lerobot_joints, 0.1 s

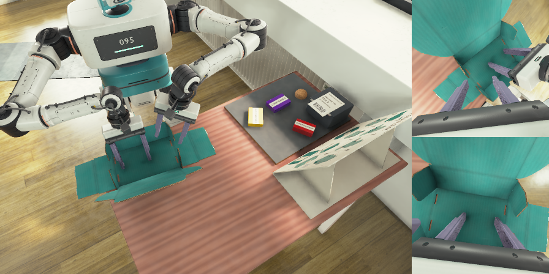R joints 79 32 -82 118 66 -94 82, 434 -88 757, 27 1 -96, 3 -100 0, 85. L joints 100 32 -92 98 110 -79 37, 439 47 846, -7 -29 -96, -47 -84 28, 71. Torso joints 205. Base. Camera 1029 -5 1608, -57 18 -80, 33 94 -3
{"right_j1.pos": 78.6, "right_j2.pos": 31.6, "right_j3.pos": -82.3, "right_j4.pos": 117.8, "right_j5.pos": 66.4, "right_j6.pos": -93.9, "right_j7.pos": 81.9, "right_grip.pos": 66, "left_j1.pos": 100.3, "left_j2.pos": 31.8, "left_j3.pos": -91.8, "left_j4.pos": 98.2, "left_j5.pos": 109.6, "left_j6.pos": -78.8, "left_j7.pos": 37.1, "left_grip.pos": 56, "t1.pos": 204.7, "forward.pos": 0.0, "left.pos": 0.0, "turn_left.pos": 0.0}

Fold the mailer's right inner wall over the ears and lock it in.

{"right_j1.pos": 77.8, "right_j2.pos": 31.7, "right_j3.pos": -83.0, "right_j4.pos": 117.4, "right_j5.pos": 65.8, "right_j6.pos": -93.1, "right_j7.pos": 81.5, "right_grip.pos": 67, "left_j1.pos": 101.9, "left_j2.pos": 27.4, "left_j3.pos": -91.8, "left_j4.pos": 95.3, "left_j5.pos": 109.0, "left_j6.pos": -85.6, "left_j7.pos": 17.6, "left_grip.pos": 86, "t1.pos": 204.7, "forward.pos": -0.2, "left.pos": 0.0, "turn_left.pos": 0.0}
